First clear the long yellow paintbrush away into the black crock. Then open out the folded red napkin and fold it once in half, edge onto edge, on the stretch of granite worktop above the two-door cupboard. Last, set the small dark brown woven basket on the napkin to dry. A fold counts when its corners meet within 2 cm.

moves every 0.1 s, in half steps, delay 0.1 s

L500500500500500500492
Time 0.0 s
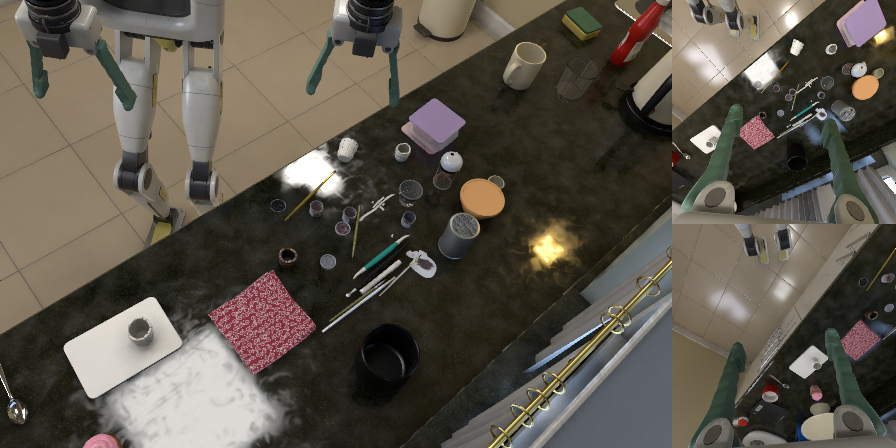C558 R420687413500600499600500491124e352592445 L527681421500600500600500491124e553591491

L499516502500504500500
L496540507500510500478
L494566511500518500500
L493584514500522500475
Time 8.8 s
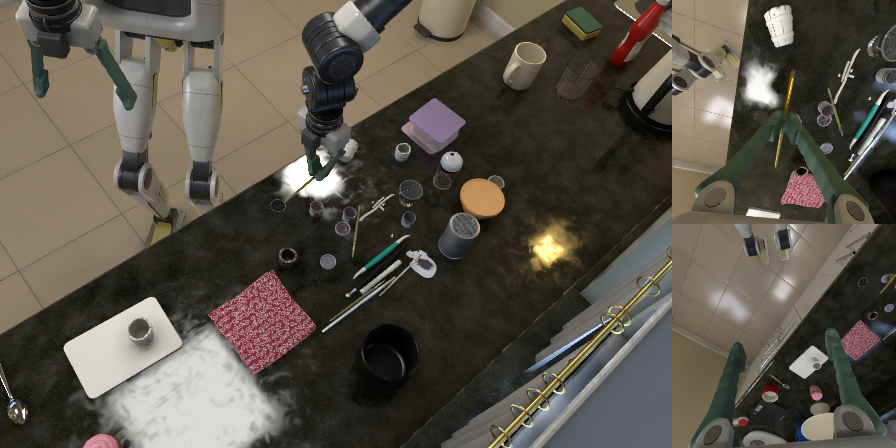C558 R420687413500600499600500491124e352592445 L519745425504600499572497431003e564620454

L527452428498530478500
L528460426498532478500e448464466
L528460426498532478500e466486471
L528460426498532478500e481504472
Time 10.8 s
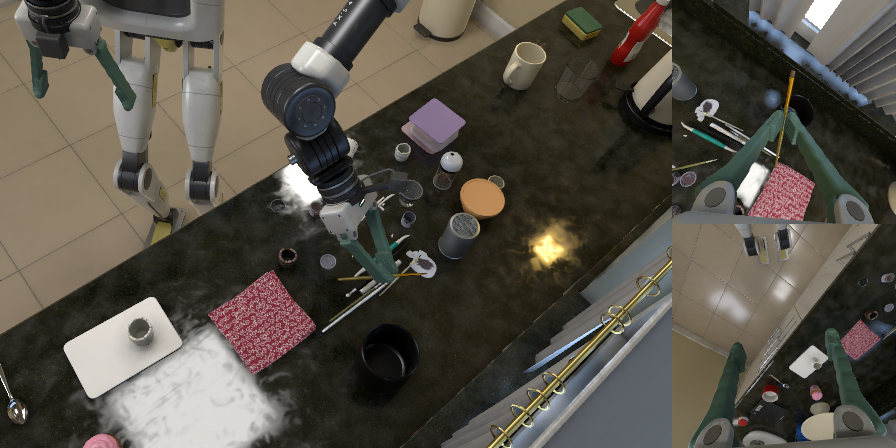C558 R420687413500600499600500491124e352592445 L546715351552571453451480415003e542615433

L521496439496532478500e537540504
L521496439497532480500e536534510
L518496440497534480500
L518494440498534478500
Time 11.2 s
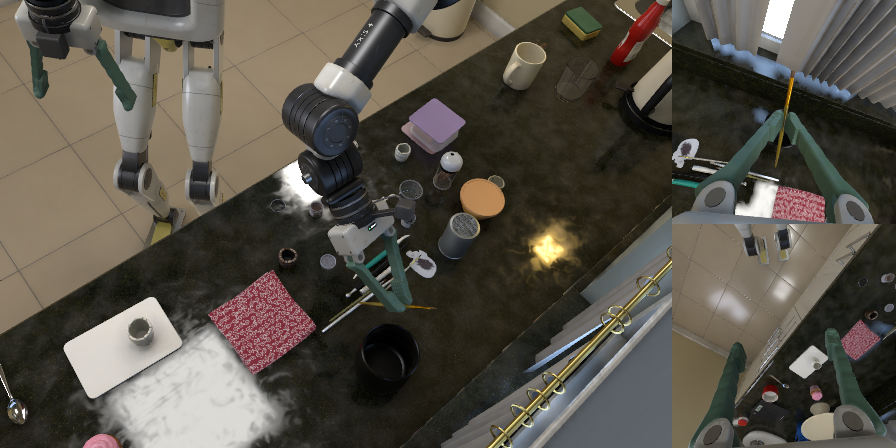C558 R420687413500600500600500491124e352592445 L551714338550562440430488429003e548623432

L518496440497532480500
L515518447496528482500
L513542459496524486500
L508568477497514492500
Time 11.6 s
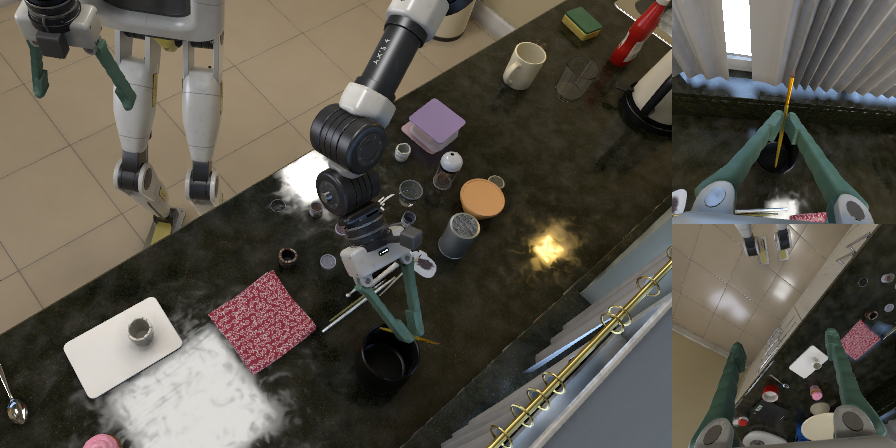C558 R420687413500600499600500491124e352592445 L554716326545554429416499446003e551627433

L502586492
L497592501
L497588501
L499574502
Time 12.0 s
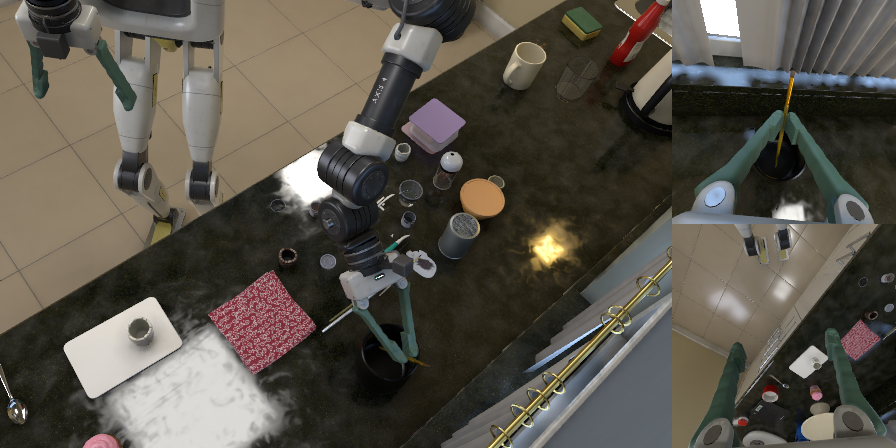C558 R420687413500600499600500491124e352592445 L555733324543553427414500449003e550636428

L499556502
L499530502
hold
hold
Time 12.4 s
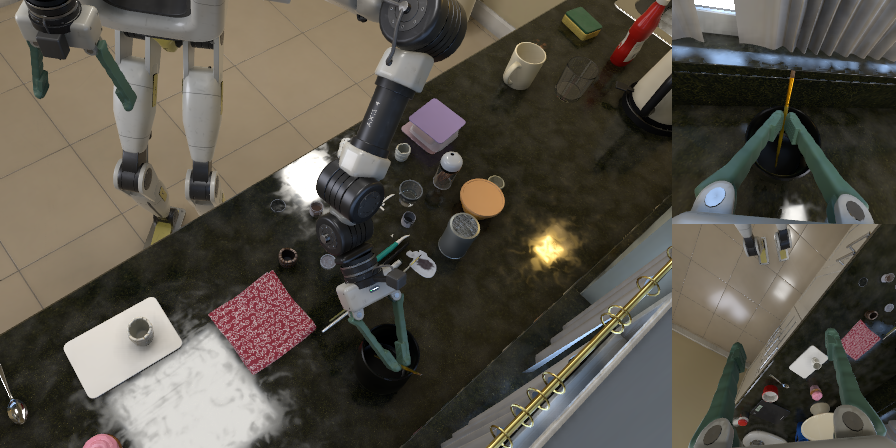C558 R420687413500600499600500491124e352592445 L555743324543553427414500449003e548642424

hold
L500498500500502500510
L499498502500502500514
L498498504
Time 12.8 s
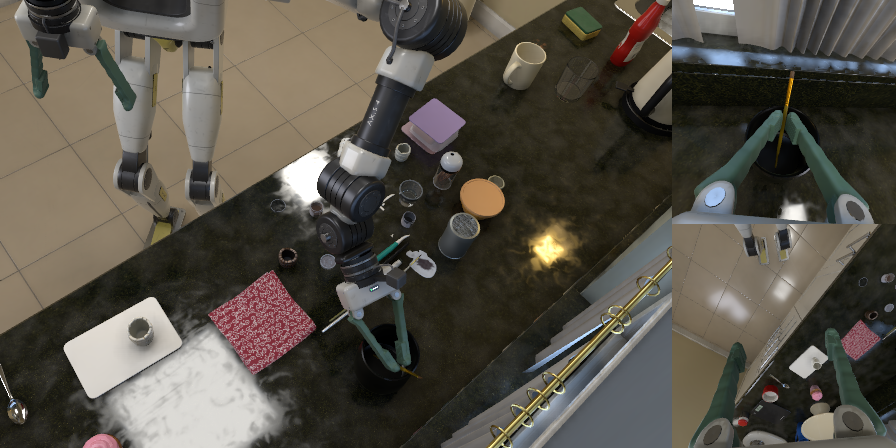C558 R420687413500600500600500491124e352592445 L555743324542553426413500450012e549642424

L497496505
L493480512
L489464521
L482450529
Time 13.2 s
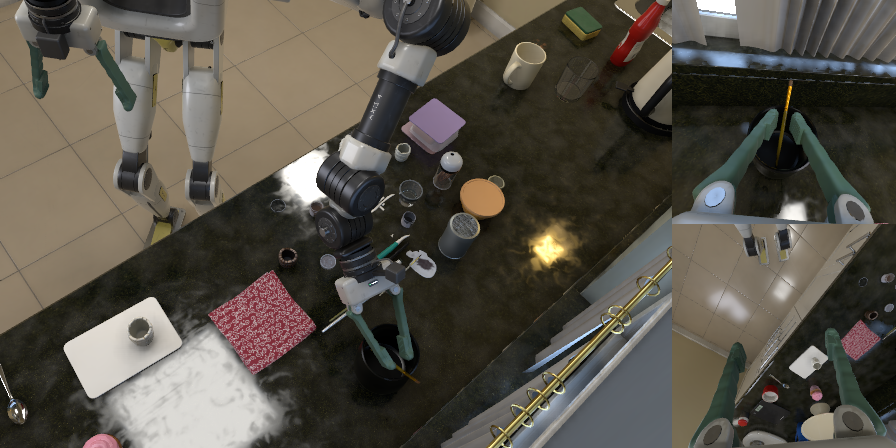C558 R420687413500600500600500491124e352592445 L554740326542553426413500450020e549641425

L480444533
L485450528e516472526
L490464519e511484517
L495482509
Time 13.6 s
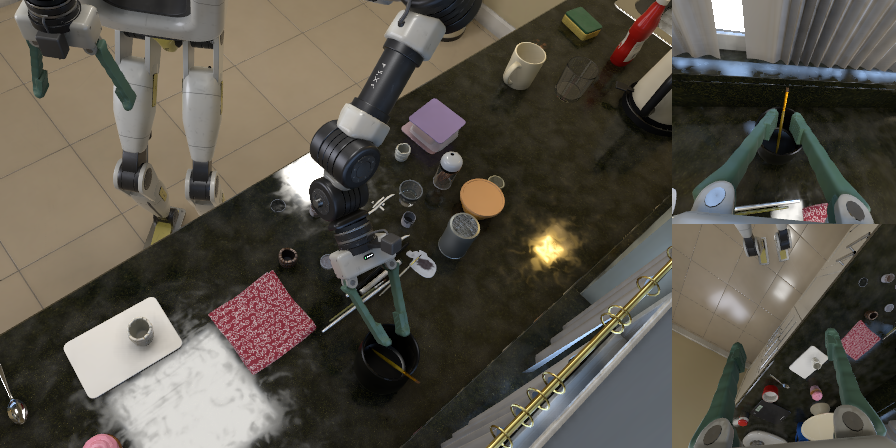C558 R420687413500600500600500491124e352592445 L550729333542553426413500451020e553634431

L499494502
hold
hold
L482500522507504504505
